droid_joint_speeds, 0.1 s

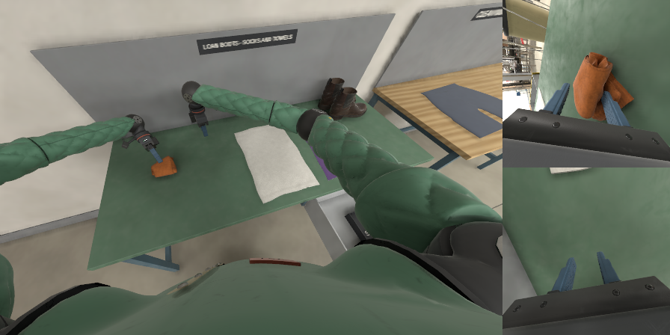R joints 67 10 -76 79 65 -94 -42, 820 141 321, 0 0 -100, -96 -29 0, 40. L joints 70 51 -95 78 124 -95 -36, 712 372 249, -64 -42 -64, 54 35 -76, 60. Torso joints 788. Base. Head -8 54. Camera 139 -5 916, 57 -9 -81, -14 -99 1

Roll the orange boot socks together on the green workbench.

[0.00, 0.00, 0.00, 0.00, 0.00, 0.00, 0.00, 0.63, 0.04, -0.03, 0.02, -0.07, 0.01, -0.07, 0.00, 0.45, 0.001, 0.000, 0.000, 0.00, 0.00, 0.00]
